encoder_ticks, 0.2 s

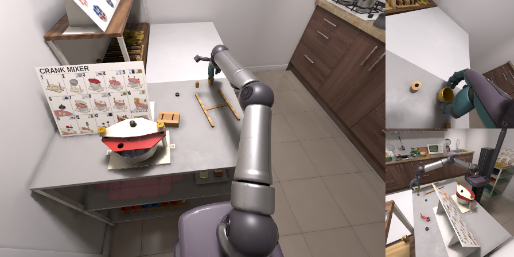R joints 16 69 40 34 -47 48 17, 840 -58 47, 0 0 -100, 99 -13 0, 46, tips 15 16 124, 23 77 125, 6 77 125, -10 40 66, -22 39 60. Torso joints 615. Base. Camera 19 145 634, 62 -7 -78, -11 -99 0
2228,2838,2499,2432,1508,2590,2244,46,15,16,124,23,77,125,6,77,125,-10,40,66,-22,39,60,615,0,0,2048

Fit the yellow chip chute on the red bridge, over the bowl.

2228,2838,2499,2432,1508,2590,2245,36,15,21,124,23,73,125,6,72,125,-10,40,66,-21,39,60,615,0,0,2048
